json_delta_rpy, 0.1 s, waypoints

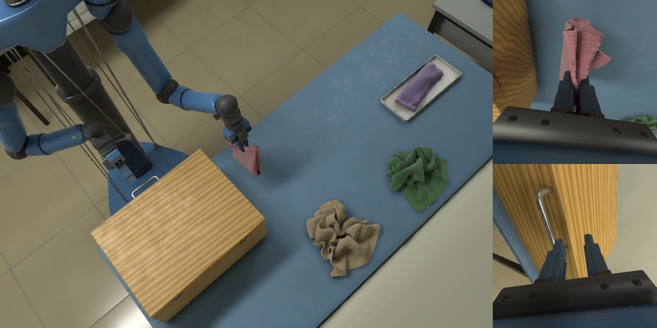R 384 -64 1060, 85 0 -53, 53 0 85, 30. L 527 337 1011, 28 0 -96, -1 100 0, 12. Base. Camera 1174 -62 2425, -37 23 -90, 64 77 -7

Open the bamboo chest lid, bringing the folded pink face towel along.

{"right": {"position": {"x": -21.1, "y": 20.2, "z": -32.5}, "rotation": {"roll": 0.0, "pitch": 1.4, "yaw": -0.2}}, "left": {"position": {"x": 0.0, "y": 0.6, "z": 0.2}, "rotation": {"roll": -0.2, "pitch": 0.4, "yaw": 0.1}, "grip": 0.08}, "base": {"forward": 0.2, "left": 0.5, "turn_left": 0.0}}
